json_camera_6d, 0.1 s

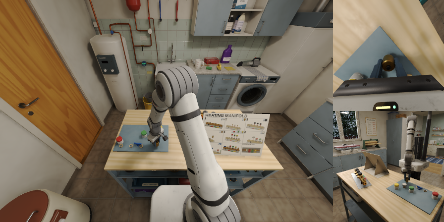R -70 226 791, 0 74 67, -61 53 -59, 31. Base. Head 0 42. Camera 753, 0 -74 -67
{"arm": {"position": [-0.070, 0.226, 0.791], "rotation": [0.792, 0.412, -0.450, -0.610, 0.531, -0.588], "gripper": 0.031}, "base": [0.000, 0.000, 0.000], "head": [0.001, 0.734]}

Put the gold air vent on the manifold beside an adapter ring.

{"arm": {"position": [-0.041, 0.194, 0.804], "rotation": [0.924, 0.260, -0.280, -0.382, 0.620, -0.685], "gripper": 0.000}, "base": [0.000, 0.000, 0.000], "head": [0.000, 0.734]}
